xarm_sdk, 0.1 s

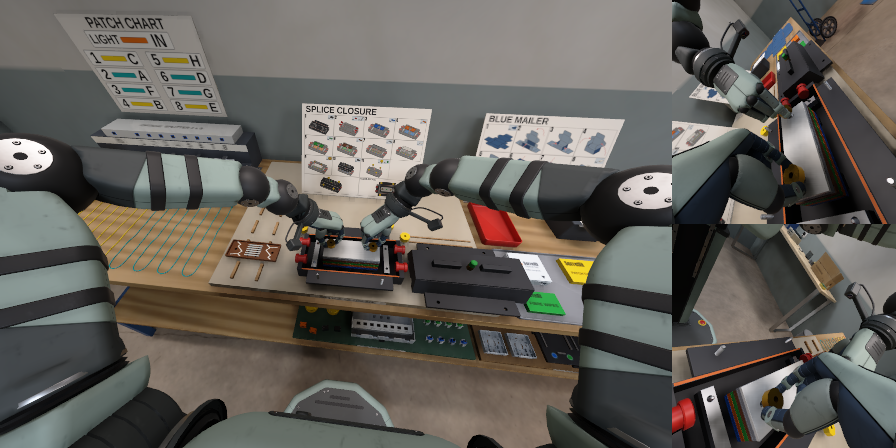R 481 -52 107, -1 0 -100, -41 91 0, 10, tips 13 23 104, 13 54 105, 5 38 53, -8 36 47. L 480 58 107, 0 0 -100, -41 91 0, 10, tips 12 -24 104, 13 -55 105, 5 -38 53, -8 -36 47. Base. Head 6 49. Camera 133 8 583, 65 7 -75, 10 -99 0
right.set_servo_cartesian([481.2, -51.6, 106.8, -179.9, -0.4, -155.9])
right.set_gripper_position(104)
right.move_thumb(12.8, 23.2, 104.2)
right.move_index(13.3, 53.8, 105.3)
right.move_middle(5.3, 37.5, 53.1)
right.move_ring(-8.2, 35.8, 47.0)
left.set_servo_cartesian([479.8, 58.0, 107.1, -179.8, 0.1, -155.6])
left.set_gripper_position(101)
left.move_thumb(12.4, -24.2, 104.1)
left.move_index(12.9, -55.1, 105.2)
left.move_middle(5.4, -37.7, 52.9)
left.move_ring(-8.2, -35.9, 46.7)
base.move(0.0, 0.0, 0.0)
head.move(5.9, 48.8)

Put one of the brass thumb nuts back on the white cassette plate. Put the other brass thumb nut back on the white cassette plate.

right.set_servo_cartesian([481.4, -52.1, 103.5, -179.9, -0.5, -155.9])
right.set_gripper_position(0)
right.move_thumb(13.7, 36.8, 100.5)
right.move_index(15.1, 40.7, 101.2)
right.move_middle(5.3, 37.0, 53.8)
right.move_ring(-8.2, 35.8, 46.9)
left.set_servo_cartesian([479.3, 58.4, 104.7, -179.8, 0.1, -155.6])
left.set_gripper_position(0)
left.move_thumb(13.7, -35.0, 101.3)
left.move_index(14.6, -43.3, 101.9)
left.move_ring(-8.2, -35.5, 47.0)
base.move(-0.1, -0.2, 0.0)
